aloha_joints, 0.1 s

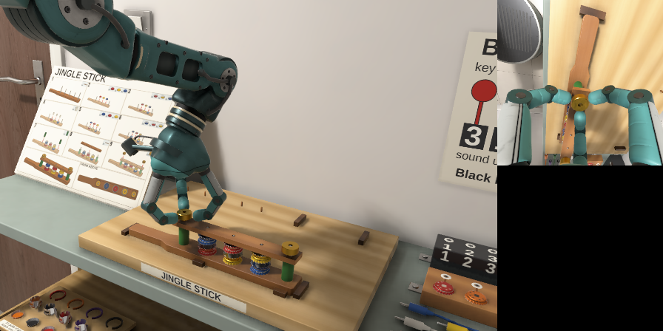R joints 8 44 33 6 -111 10, 537 -52 88, 9 -2 -100, 95 -30 9, 30, tips 0 -23 136, 20 11 136, -20 12 136. Torso joints 827. Base. Camera 17 -461 414, 82 46 -33, 50 -86 5
[0.132, 0.765, 0.569, 0.107, -1.930, 0.178, 0.20, 0.000, -0.023, 0.136, 0.020, 0.011, 0.136, -0.020, 0.012, 0.136, 0.827, 0.000, 0.000, 0.000]

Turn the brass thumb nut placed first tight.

[0.082, 0.750, 0.604, -0.160, -1.939, -0.281, 0.20, 0.000, -0.023, 0.135, 0.020, 0.011, 0.136, -0.020, 0.012, 0.136, 0.827, 0.000, 0.000, 0.000]
